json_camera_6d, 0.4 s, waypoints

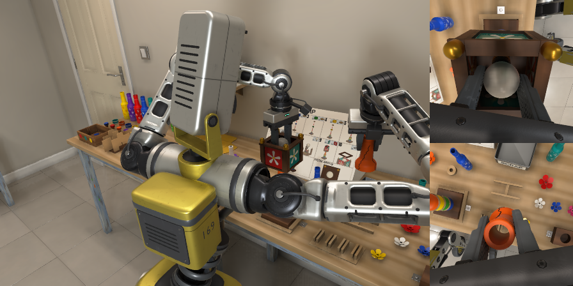R 413 7 878, 21 63 75, 95 3 -30, 30. L 216 2 1052, 10 90 43, -81 32 -48, 43. Base. Camera 770, -10 -90 -43
{"right": {"position": [0.413, 0.007, 0.878], "rotation": [0.217, -0.776, 0.593, 0.952, 0.035, -0.303], "gripper": 0.030}, "left": {"position": [0.216, 0.002, 1.052], "rotation": [0.572, 0.302, -0.763, -0.814, 0.320, -0.484], "gripper": 0.043}, "base": [0.000, 0.000, 0.000]}

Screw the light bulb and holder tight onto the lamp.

{"right": {"position": [0.413, 0.007, 0.878], "rotation": [0.217, -0.776, 0.593, 0.952, 0.034, -0.303], "gripper": 0.024}, "left": {"position": [0.216, 0.003, 1.051], "rotation": [-0.288, 0.437, -0.852, -0.953, -0.039, 0.302], "gripper": 0.038}, "base": [0.000, 0.000, 0.000]}
